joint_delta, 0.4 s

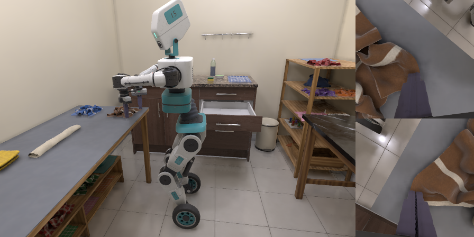R joints 92 63 -110 114 -97 72 -58, 404 -296 794, 1 0 -100, 94 34 1, 1. L joints 85 -3 -102 73 89 -77 -60, 449 -76 794, 1 -1 -100, -69 72 -1, 0. Torso joints 321. Base. Camera -133 1427 1351, 11 -93 -35, -99 -11 -2

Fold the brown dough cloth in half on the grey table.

R496503499498503501510504 L499518498524496500542500 B500500500
